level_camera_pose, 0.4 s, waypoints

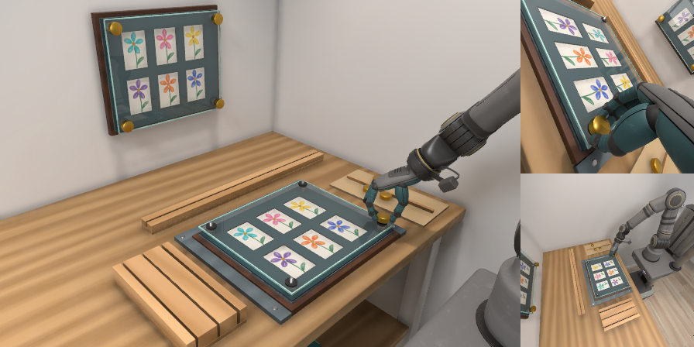R 256 459 726, 0 100 0, -93 0 38, 19, tips 11 23 104, 19 55 105, 5 54 105. Base. Camera 511, 1 45 89, 100 -2 0
R564615432500600500407500538019t500500500i500500500m500500500 B500500500

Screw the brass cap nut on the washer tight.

R564614431500600500402500520004t502507499i500497500m500498500 B500499500
